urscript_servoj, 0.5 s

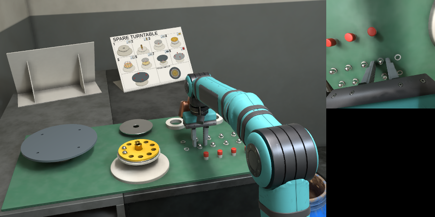R joints 9 10 89 0 81 2, 750 -110 33, 0 0 -100, 19 98 0, 30. Camera -316 416 701, 86 -31 -41, -37 -93 -5
servoj([0.1577, 0.1696, 1.5535, -0.0002, 1.4137, 0.0315])
rq_move(187)

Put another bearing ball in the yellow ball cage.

servoj([0.1565, 0.1693, 1.5632, -0.0001, 1.4040, 0.0327])
rq_move(255)
